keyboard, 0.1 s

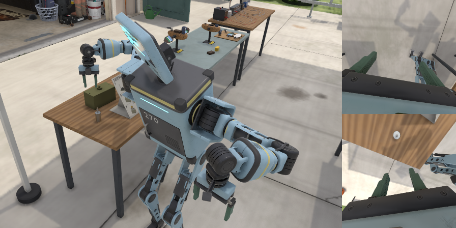R -440 826 1513, 3 99 -14, 99 -1 13, 51. L 171 754 602, 0 100 1, -76 0 65, 110. Base. Camera 1134, 3 55 83, 100 -5 0

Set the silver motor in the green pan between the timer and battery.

B -1 -1 -0.1
